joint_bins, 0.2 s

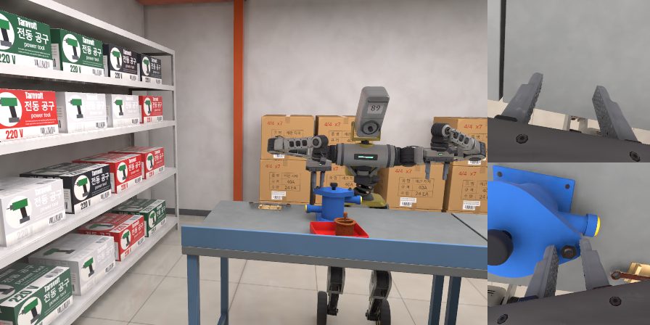R joints 109 59 -92 115 -75 99 -149, 384 -241 1002, 0 0 -100, 43 -90 0, 26. L joints 113 63 -83 114 111 -110 -121, 358 271 1066, 0 0 -100, 7 -100 0, 60. Torso joints 354. Base. Camera 2009 -240 1384, -96 -21 -17, -22 98 1

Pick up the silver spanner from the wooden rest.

128 128 128 128 128 128 127 61 128 128 128 128 128 128 128 138 128 128 128 128
